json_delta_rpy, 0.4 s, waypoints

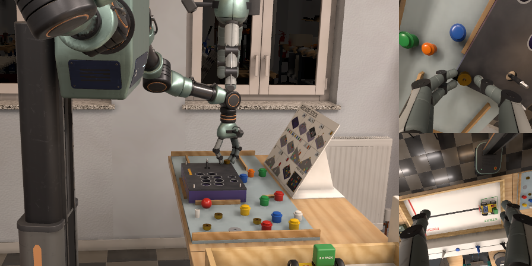R 330 -398 534, 0 0 -100, 0 100 0, 126, tips 0 -75 146, 12 74 147, -12 74 147. L 371 657 79, 0 0 -100, -82 -58 0, 30, tips 0 24 145, 12 -23 146, -12 -23 146. Base. Camera 297 -1305 649, -2 97 -23, 100 2 2

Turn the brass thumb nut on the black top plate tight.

{"right": {"position": {"x": 0.1, "y": 0.2, "z": 0.0}}, "left": {"position": {"x": 1.4, "y": -1.3, "z": -0.1}, "rotation": {"roll": 0.0, "pitch": -0.1, "yaw": 54.5}, "grip": 0.24, "thumb": {"thumb_x": 0.0, "thumb_y": 0.1, "thumb_z": 0.0}, "index": {"index_x": 0.0, "index_y": -0.1, "index_z": -0.1}, "middle": {"middle_x": 0.0, "middle_y": 0.7, "middle_z": -0.1}}, "base": {"forward": 0.0, "left": -0.1, "turn_left": 0.0}}
